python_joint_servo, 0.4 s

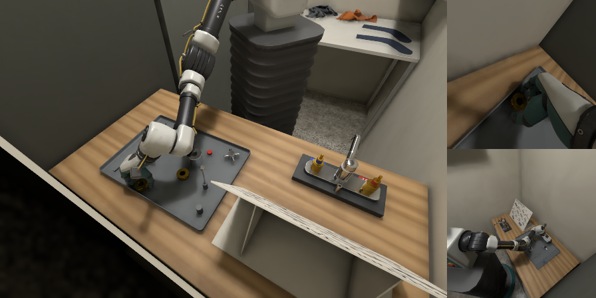R joints 23 38 48 -3 -79 107, 360 -686 21, 10 -6 -99, -52 -85 0, 35, tips 15 12 124, 15 81 125, 6 43 74, -10 40 66, -21 39 59. Torso joints 448. Base. Camera 788 -535 589, -61 20 -76, 36 93 -4
arm.servo_j([0.396, 0.667, 0.838, -0.049, -1.385, 1.861])
arm.gripper.move(0.035)
arm.move_thumb(0.015, 0.012, 0.124)
arm.move_index(0.015, 0.081, 0.125)
arm.move_middle(0.006, 0.043, 0.074)
arm.move_ring(-0.010, 0.040, 0.066)
arm.move_little(-0.021, 0.039, 0.059)
torso.move(0.448)
base.move(0.000, 0.000, 0.000)

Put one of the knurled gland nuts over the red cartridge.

arm.gripper.move(0.027)
arm.move_thumb(0.015, 0.017, 0.124)
arm.move_index(0.015, 0.076, 0.126)
arm.move_ring(-0.010, 0.040, 0.065)
arm.move_little(-0.021, 0.040, 0.059)
